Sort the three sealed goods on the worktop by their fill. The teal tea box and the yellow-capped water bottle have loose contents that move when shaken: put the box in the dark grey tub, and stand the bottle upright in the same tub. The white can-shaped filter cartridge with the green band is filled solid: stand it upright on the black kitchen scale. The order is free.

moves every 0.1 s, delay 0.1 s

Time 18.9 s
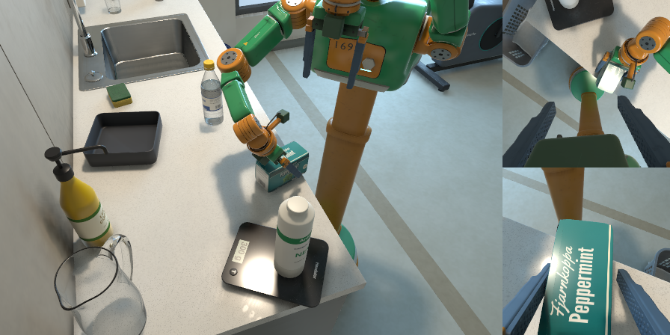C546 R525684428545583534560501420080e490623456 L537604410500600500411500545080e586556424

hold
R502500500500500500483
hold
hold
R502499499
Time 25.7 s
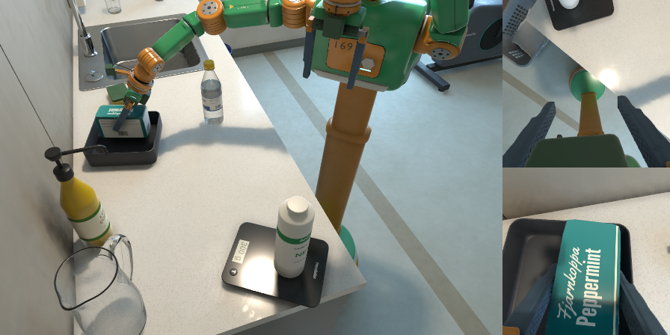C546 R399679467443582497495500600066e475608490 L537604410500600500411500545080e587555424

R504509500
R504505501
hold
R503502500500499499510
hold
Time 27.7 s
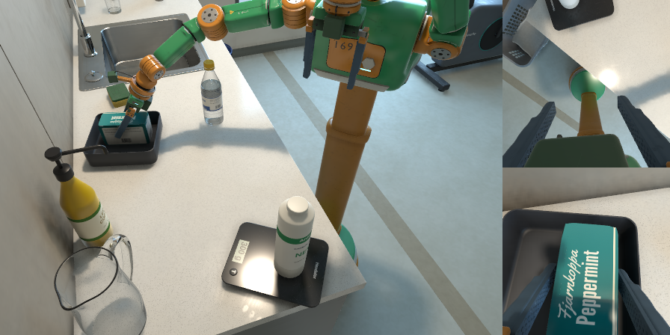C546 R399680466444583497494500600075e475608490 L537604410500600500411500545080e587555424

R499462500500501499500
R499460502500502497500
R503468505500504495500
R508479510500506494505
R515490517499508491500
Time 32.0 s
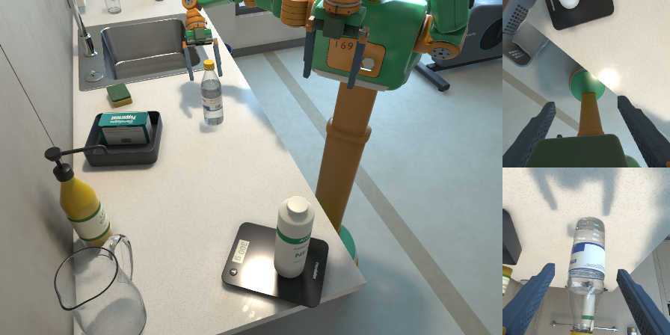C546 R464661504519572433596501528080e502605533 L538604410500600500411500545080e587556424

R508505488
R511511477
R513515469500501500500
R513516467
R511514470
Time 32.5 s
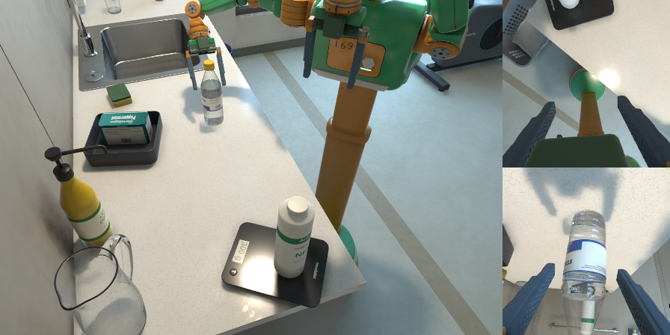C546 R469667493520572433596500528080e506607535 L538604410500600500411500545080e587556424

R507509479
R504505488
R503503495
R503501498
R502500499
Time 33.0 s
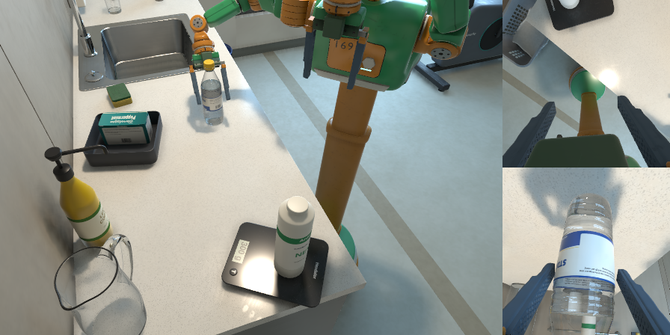C546 R471671485520572433596500528080e506609535 L537604410500600500411500545080e586556424

hold
hold
R501499500500500500475
hold
hold
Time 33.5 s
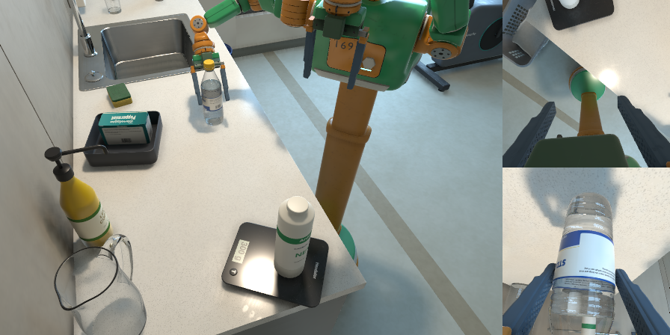C546 R471671484520572433596500528062e506609535 L538604410500600500411500545080e586556424

R502500501
hold
R502497501
R502492501
R502483500
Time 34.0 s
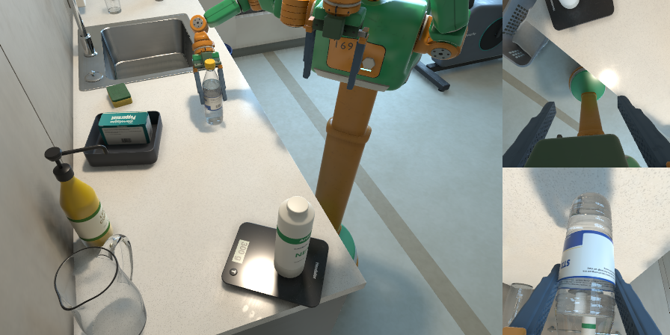C546 R471670485520572433596499528058e506608535 L537604410500600500411500545080e586556424

R502475500
R503470501
R503470501
R502477500
R502485500
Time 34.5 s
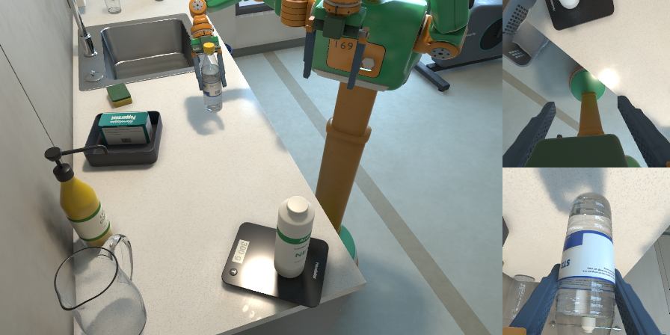C546 R471656485519572433596500527058e508602537 L538604410500600500411500545080e587556424

hold
R501498500
hold
hold
R499496499500501500500
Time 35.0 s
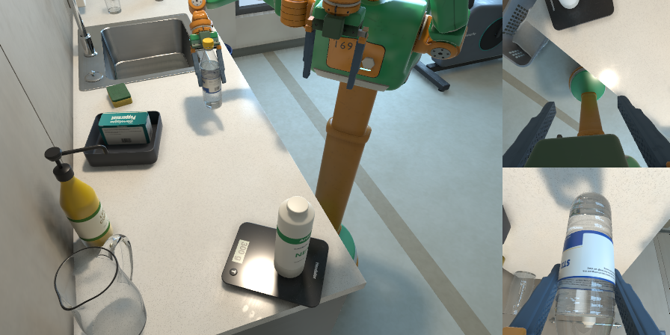C546 R471655484520572433596500528058e509602537 L537604410500600500411500545080e587556424

R494493496500503500500
R486490491500506500500
R479486486500509500500
R470482480500512500500
R463481476500515501500
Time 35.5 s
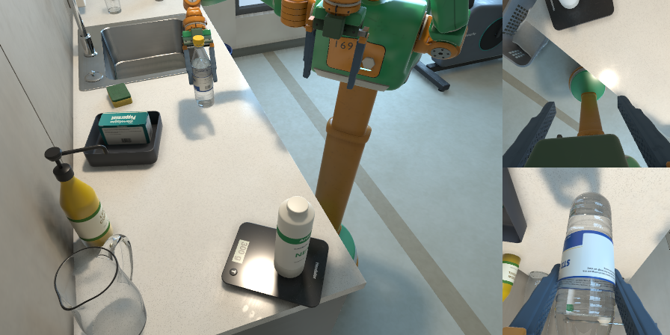C546 R461649478511572432599499515058e503600535 L537604410500600500411500545080e587556424

R459481473500517501500
R457483471499517500500
R456486470499517500500
R455489470499518501500
R455492469500518501500
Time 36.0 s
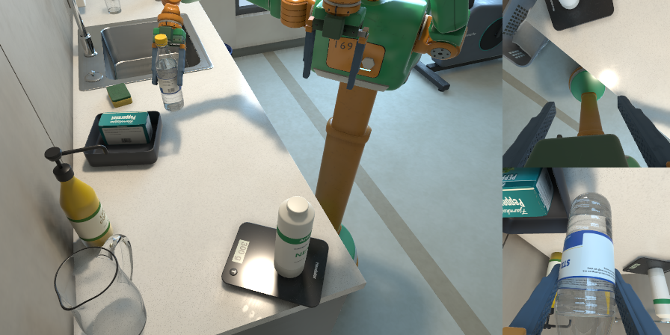C546 R436643462490572432599499484059e490597525 L537604410500600500411500545080e587556424

R455495469500517501500
R456500470499517501500
R458505471499517501500
R466513477500515501500
R476522485500512501500
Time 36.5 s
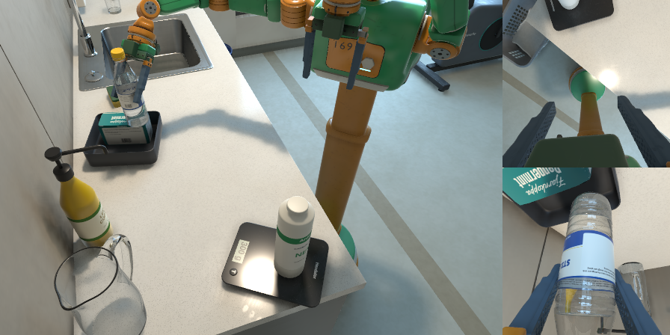C546 R413646445470572437590499457059e478599506 L537604410500600500411500545080e587555424

R488531493500509501500
R497537500500506500500
R502537503501503500500
R502532503501502500500
R502524502
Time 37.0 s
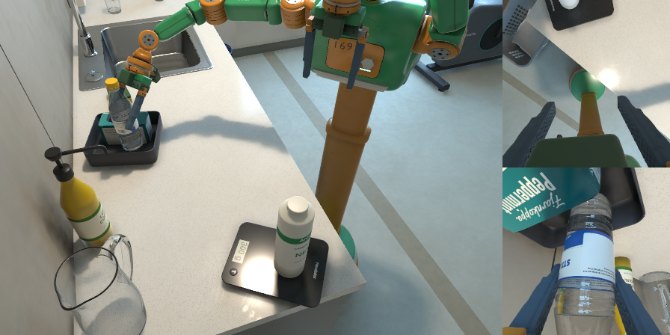C546 R410665443464571440586499448058e476605499 L537604410500600500411500545080e587555424

R503516502
R503509502
R503504502
R503501501
R503500501500500501522
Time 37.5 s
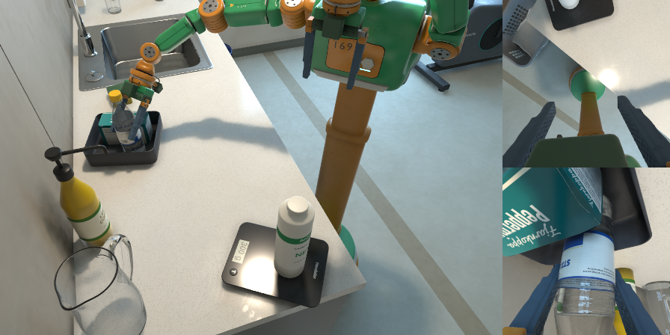C546 R409671444464572440585500448058e476608497 L537604410500600500411500545080e587555424

hold
hold
hold
hold
hold
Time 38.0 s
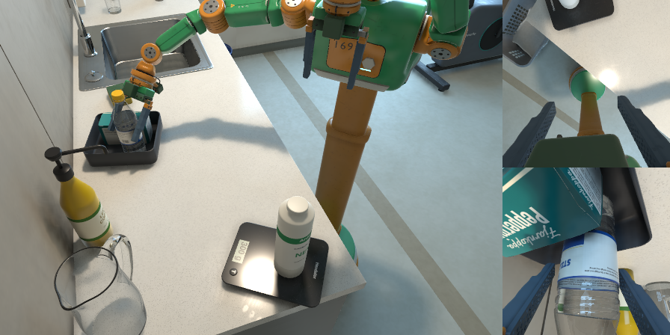C546 R409671444464572440585500448080e476608497 L537604410500600500411500545080e587556424

hold
hold
hold
R503498500
R504498500
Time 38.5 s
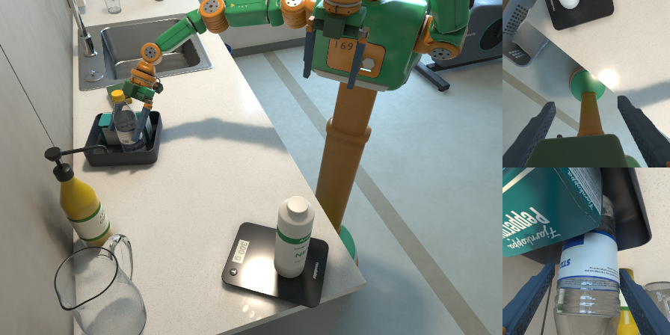C546 R410671444464572440585500448080e476608497 L538604410500600500411500545080e587555424

hold
hold
hold
R504497504
R507494509
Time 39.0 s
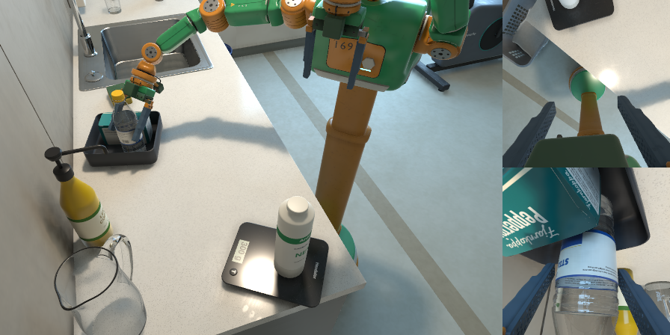C546 R410671444464572440585500448080e476607498 L537604410500600500411500545080e587555424

R512489516
R517485523500500499500
R521481530
R525477536
R526475538e523478535
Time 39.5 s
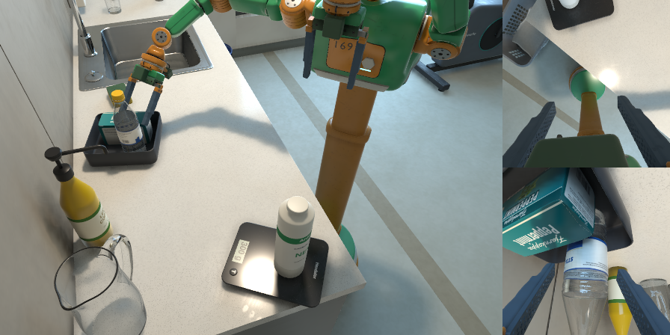C546 R418662458463572441585500447080e482596514 L537604410500600500411500545080e587556424

R526475537e527487534
R523478532e526492528
R519481527
R513486518500500500500
R508490509
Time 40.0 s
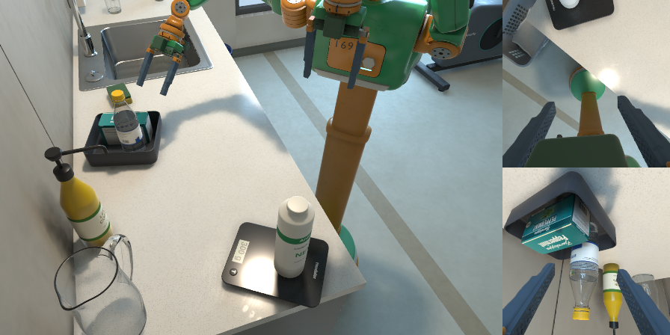C546 R428651474463572441585500447080e495589528 L538604410500600500411500545080e587556424

R504494503
hold
hold
hold
hold
hold
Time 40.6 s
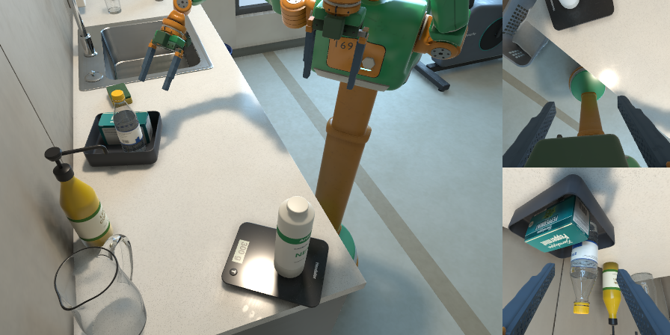C546 R429649474463572441585500447080e496589529 L538604410500600500411500545080e587556424

R502500501
R501500501
hold
hold
hold
hold
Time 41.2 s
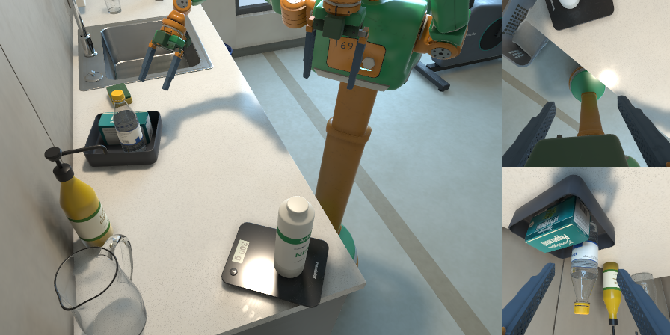C546 R429650474463572441585500447080e496589529 L537604410500600500411500545080e587556424

hold
hold
hold
hold
hold
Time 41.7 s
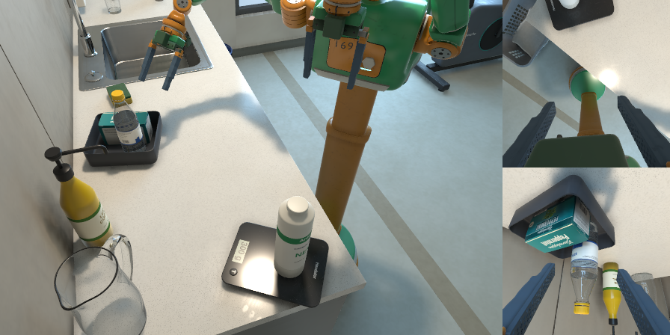C546 R429650474463572441585500447080e496589529 L538604410500600500411500545080e587556424

done
